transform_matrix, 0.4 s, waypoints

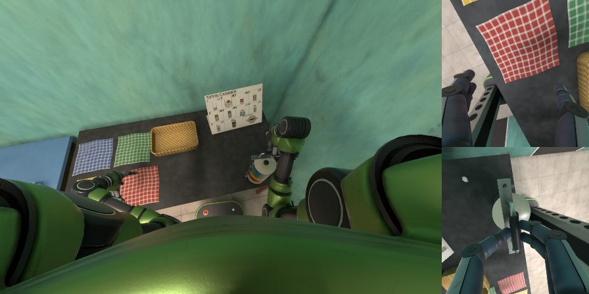R 351 -276 356, -24 -1 -97, -97 -3 24, 10, tips 0 -14 145, 12 13 147, -12 13 146. L 298 471 204, 0 0 -100, 94 -35 0, 126, tips 0 75 145, 12 -74 147, -12 -74 147. Base. Camera 93 -6 1002, 43 -5 -90, -11 -99 0
right matrix: 0.033 -0.971 -0.238 0.351 -0.999 -0.032 -0.008 -0.276 0.000 0.238 -0.971 0.356; gripper: 0.010; thumb: 0.000 -0.014 0.145; index: 0.012 0.013 0.147; middle: -0.012 0.013 0.146
left matrix: 0.346 0.938 0.001 0.298 0.938 -0.346 -0.001 0.471 -0.001 0.001 -1.000 0.204; gripper: 0.126; thumb: 0.000 0.075 0.145; index: 0.012 -0.074 0.147; middle: -0.012 -0.074 0.147
base: 0.000 0.000 0.000

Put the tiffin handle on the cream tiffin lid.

right matrix: 0.031 -0.970 -0.242 0.332 -1.000 -0.030 -0.009 -0.276 0.001 0.242 -0.970 0.353; gripper: 0.000; thumb: 0.000 0.003 0.138; index: 0.012 -0.004 0.139; middle: -0.012 -0.002 0.140
left matrix: 0.346 0.938 0.001 0.298 0.938 -0.346 0.000 0.472 0.000 0.001 -1.000 0.204
